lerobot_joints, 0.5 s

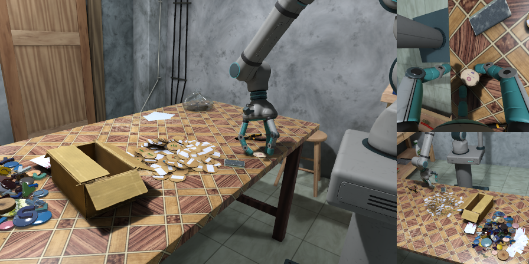R joints 20 23 27 94 7 55 11, 396 -183 27, -28 20 -94, 76 -55 -34, 65, tips 0 -43 179, 37 21 179, -36 21 179. Camera 136 779 412, 46 -83 -33, -86 -50 7
{"j1.pos": 20.3, "j2.pos": 23.5, "j3.pos": 27.0, "j4.pos": 93.7, "j5.pos": 6.6, "j6.pos": 55.5, "j7.pos": 11.1, "grip.pos": 35, "thumb_x.pos": 0.0, "thumb_y.pos": -42.5, "thumb_z.pos": 178.6, "index_x.pos": 36.5, "index_y.pos": 21.2, "index_z.pos": 178.5, "middle_x.pos": -36.4, "middle_y.pos": 21.1, "middle_z.pos": 178.9}

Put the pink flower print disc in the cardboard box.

{"j1.pos": 20.3, "j2.pos": 23.7, "j3.pos": 27.1, "j4.pos": 93.5, "j5.pos": 6.6, "j6.pos": 55.2, "j7.pos": 11.1, "grip.pos": 28, "thumb_x.pos": 0.0, "thumb_y.pos": -31.5, "thumb_z.pos": 178.6, "index_x.pos": 26.6, "index_y.pos": 15.8, "index_z.pos": 178.5, "middle_x.pos": -26.4, "middle_y.pos": 15.4, "middle_z.pos": 178.6}
